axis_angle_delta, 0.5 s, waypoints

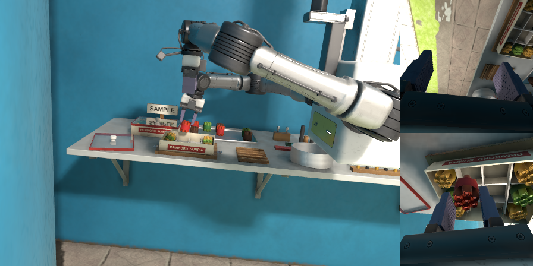R 531 -364 117, 20 0 -98, -98 1 -20, 39. L 513 -71 286, 0 0 -100, 0 -100 0, 94. Base. Camera 443 997 407, 2 -97 -24, -100 -4 8

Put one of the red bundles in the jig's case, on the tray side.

right position: 0.0 0.0 -4.2; rotation: 0.35 -0.94 0.02 0.5; gripper: 3.6
left position: 0.0 0.0 0.0
base: 0.0 0.0 0.0
